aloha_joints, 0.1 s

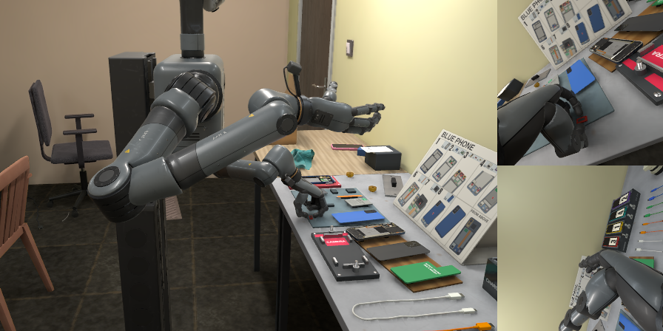R joints -36 50 43 143 -98 32 -72, 433 -252 432, 61 77 17, 76 -51 -42, 96, tips 17 -13 122, 29 106 123, 6 107 125, -18 107 121. L joints -6 16 -54 116 -29 -85 68, 399 44 5, 0 -1 -100, -97 -24 0, 4, tips 17 -32 108, 25 -61 109, 6 -44 75, -13 -40 67. Torso joints 728. Base. Camera 160 -1278 610, 3 95 -31, 100 -3 1
[-0.100, 0.281, -0.945, 2.027, -0.507, -1.486, 1.180, 0.05, 0.017, -0.032, 0.108, 0.025, -0.061, 0.109, 0.006, -0.044, 0.075, -0.013, -0.040, 0.067, -0.628, 0.871, 0.752, 2.494, -1.714, 0.550, -1.250, 1.00, 0.017, -0.013, 0.122, 0.029, 0.106, 0.123, 0.006, 0.107, 0.125, -0.018, 0.107, 0.121, 0.728, 0.000, 0.000, 0.000]

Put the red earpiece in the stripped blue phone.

[-0.100, 0.281, -0.946, 2.026, -0.507, -1.485, 1.181, 0.01, 0.018, -0.036, 0.108, 0.025, -0.058, 0.109, 0.006, -0.044, 0.075, -0.013, -0.040, 0.067, -0.627, 0.871, 0.752, 2.494, -1.714, 0.550, -1.249, 1.00, 0.017, -0.013, 0.122, 0.029, 0.106, 0.124, 0.006, 0.107, 0.125, -0.018, 0.107, 0.121, 0.728, 0.000, 0.000, 0.000]
